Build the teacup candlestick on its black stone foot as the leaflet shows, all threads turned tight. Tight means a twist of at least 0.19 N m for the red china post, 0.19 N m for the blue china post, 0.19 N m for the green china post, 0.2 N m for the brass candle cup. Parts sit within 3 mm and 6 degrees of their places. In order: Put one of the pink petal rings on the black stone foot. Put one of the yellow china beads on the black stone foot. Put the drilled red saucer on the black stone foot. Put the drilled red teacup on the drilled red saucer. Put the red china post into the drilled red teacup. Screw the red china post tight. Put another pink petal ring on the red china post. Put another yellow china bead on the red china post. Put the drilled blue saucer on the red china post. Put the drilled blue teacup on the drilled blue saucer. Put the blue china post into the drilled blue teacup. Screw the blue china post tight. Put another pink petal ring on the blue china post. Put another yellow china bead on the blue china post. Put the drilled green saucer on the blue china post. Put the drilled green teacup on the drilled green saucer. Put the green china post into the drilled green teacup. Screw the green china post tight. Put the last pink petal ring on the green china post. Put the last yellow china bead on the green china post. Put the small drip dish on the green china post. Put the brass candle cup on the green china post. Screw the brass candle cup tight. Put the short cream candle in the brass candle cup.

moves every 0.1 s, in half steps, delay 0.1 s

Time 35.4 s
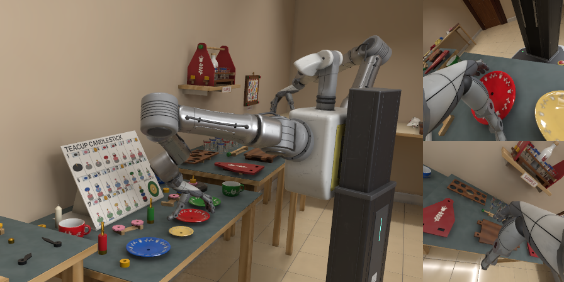C511 R589559778500600500424500565104t509490633i525612635m507613635r489613631e669482705 L486639616503600499417502444103t506534618i525364618m506364619r489363614e463537535

Lt500496505i500505504m500505504r500505504
Lt500496505i500505504m500505504r500505504
Lt500495504i500505504m500506504r500505504
Lt501495503i500504504m500505504r500505504
Li500505504m500505504r500505504
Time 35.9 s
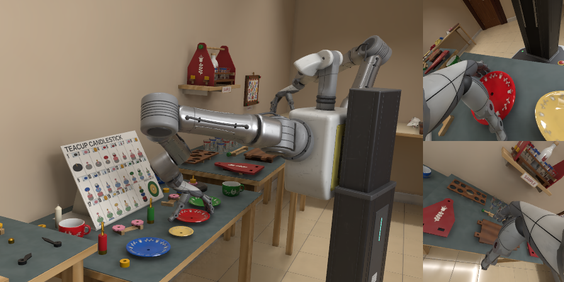C511 R589559778500600500424500565104t509490633i525612635m507613635r489613631e669482705 L486639616503600499417502444103t506530623i525369623m506369623r489369619e463537535

Li500506504m500504504r500505504
Li500506504m501500500r500505504
Lt500499500i500505504m500499499r500505503
Lt500497500i500501500r500505503
Lt501495501i500499499r500505503
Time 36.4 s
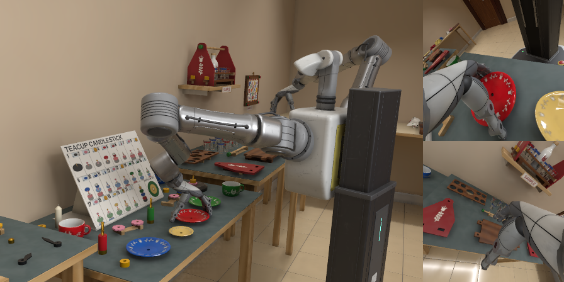C511 R589559778500600500424500565104t509490633i525612635m507613635r489613631e669482705 L486639616503600499417502445103t507525626i525376629m507373626r489376625e463537535

Lt501495502r500505503
Lt501495502r500500499
Li500502501m500502501r500500499
Lt500484504i500509503m500505501r500501500
Lt500473506i499515505m500509502r500503501
Lt499469506i499517505m500508502r500505502
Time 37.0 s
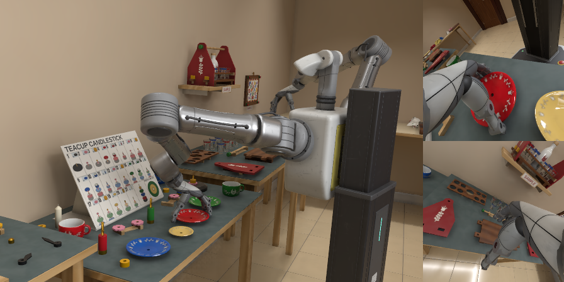C511 R589559778500600500424500565104t509490633i525612635m507613635r489613631e669482705 L486639616502600499417502444103t508517628i525378629m506375627r489378626e463537535

Lt499470505i499518505m500508502r500506502
Lt499470505
Lt499470505
Lt499471505i498517505r501507502
L500494500t499471505
L501478503t499471505
L503462515t499470505r501506502
L507452539500504500500t499470505
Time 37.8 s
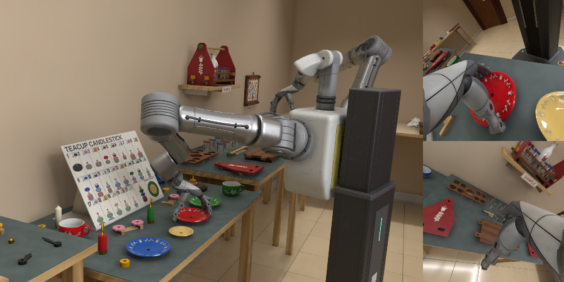C511 R589559778500600500424500565104t509490633i525612635m507613635r489613631e669482705 L486638616503600499417502444103t508516629i526379629m506377627r489378626e464537535

L512450565501506498500t499470505e481484555
L514454586501508498500t499470505m501507502
L515460598500508500500t499471504
L518464601498508499500t499471504
L518466601500506500500t499471505e480496600
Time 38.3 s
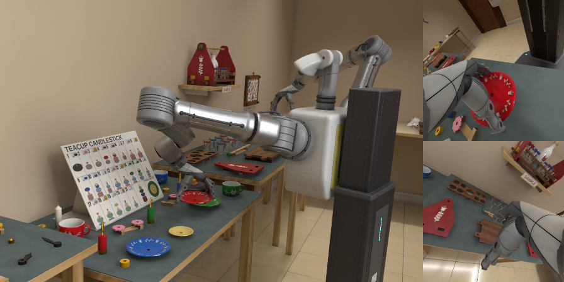C511 R589559778500600500424500565104t509490633i525612635m507613635r489613631e668482706 L488626634503600499414502449103t508516629i526379629m507376627r489378626e459534549

L519472599t499471505r500507502e487496601
L520476602t499471505e491498597
L520480602503494499500t499470505e496498595
L520484602501488498500t499470505r501506502
L521490603501482498500t499470505
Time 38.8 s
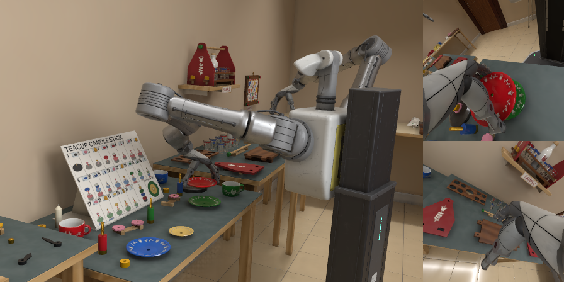C511 R589559778500600500424500565104t509490633i525612635m507613635r489613631e669482705 L493620662504600498413502450103t508516629i526379629m507377628r489379626e456532575

L520496605502478501500t499470505i497516505e511496589
L514500604502476501500t499470505e516492587
L502500602502480501500t499470505e517506585
L482502601t499470505e514530577
L462504593504500500500t499470504e512550569
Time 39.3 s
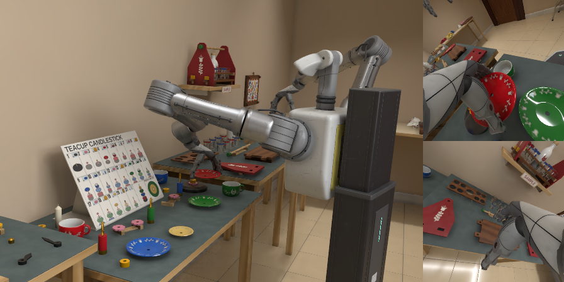C511 R590559778500600500424500565104t509490633i525612635m507613635r489613631e669482705 L497619690504600497423502436103t508516629i525379629m507377628r489378626e459532599

L444508579503512499500t499470504r501507502e514564565
L442510560502518501500t499471504e516562565
L458512539502516501500t498471505e516548548
L476510521502510501500t498471505
L490504506t498471504
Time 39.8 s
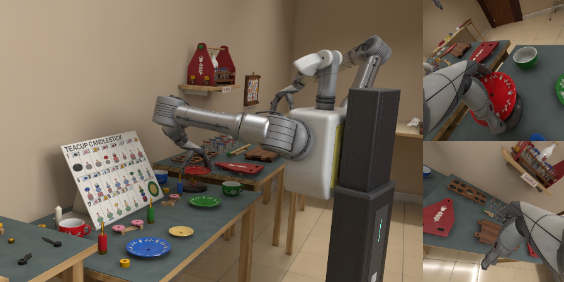C511 R589559778500600500424500565104t509490633i525612635m507613635r489613631e669482705 L486621709505600498418503443103t508516629i525379629m507376628r489378626e463545616

L496500498t498471504
Lt498471504
Lt498471504
L501498498t498471504
Lt498471504
L501498498496500498500t498472504
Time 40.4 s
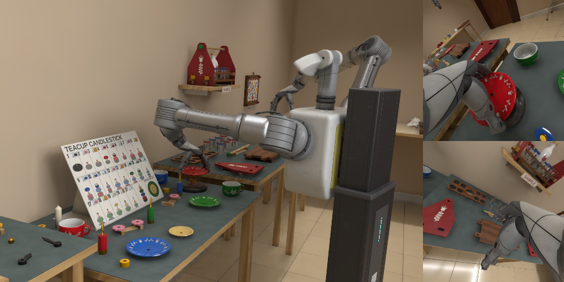C511 R589559778500600500424500565104t509490633i525612635m507613635r489613631e669482705 L484622710505600498417503445103t508515629i525379629m507376628r489378626e464547617

L499500497493500496500t498472504
L499504497493500496500t498472504r501508503
L501506498t498472504
L501508498t498472504
L499508497t498472504r501509503
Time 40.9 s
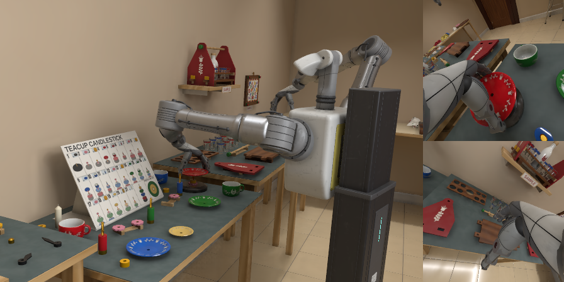C511 R589559778500600500424500565104t509490633i525612635m507613635r489613631e669482705 L484624710507600494417502444103t508515629i525378629m507376628r489378626e465549619

L500510496t498472504
L501498498t498472504
Lt498472504
Lt498472504
L500498496t498472504r501510503
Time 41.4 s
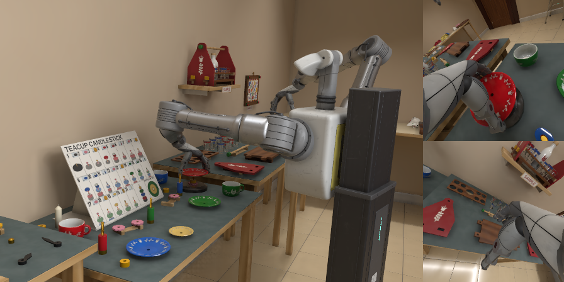C511 R589559778500600500424500565104t509490633i525612635m507613635r489613631e669482705 L484624711507600494417502444103t508515629i525378629m507376628r489378627e465549620

Lt498472504
Lt498472504
Lt498472504
L499494497t498472504
L499492497t498472504
L501492498t497472504
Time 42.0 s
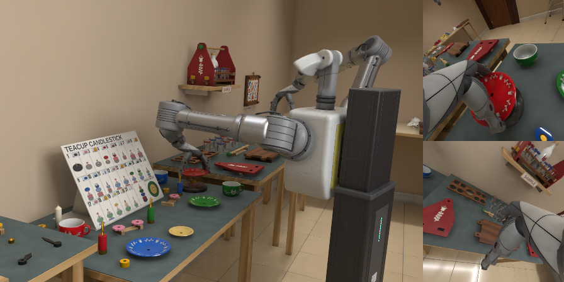C511 R589559778500600500424500565104t509490633i525612635m507613635r489613631e669482705 L484623710507600494417502444103t508515629i525378629m507376628r489378627e465549619

Lt497472504
Lt497472504
Lt497472504
Lt497472504
Lt497472504
L500496496t497472504
Lt497472504
Lt497472504
Lt497473504
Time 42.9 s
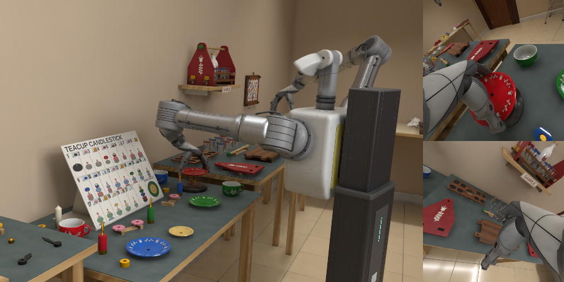C511 R589559778500600500424500565104t509490633i525612635m507613635r489613631e669482705 L484623710507600494417502444103t508516629i525379629m507376628r489378627e465549619

Lt497473504
Lt497473504
L500498496t497473504
L500500496t497473504
L500504496t497473504
L502506496t497473504r501510503
L502508496t497473504
L501508498t497473504
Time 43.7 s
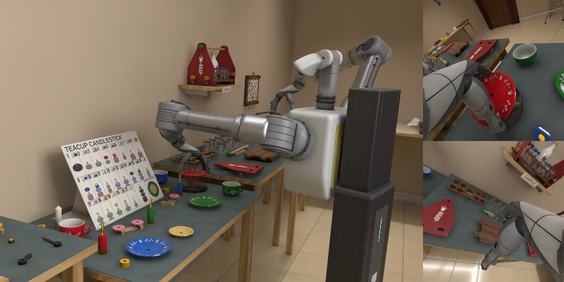C511 R589559778500600500424500565104t509490633i525612635m507613635r489613631e669482705 L484624710507600494417502444103t508516629i525379629m507376628r489378627e464549619

L499508497t497473504
L499508497t497473504
L499508497t497473504r501511503
L501508498t497473504
L502508496t497473504
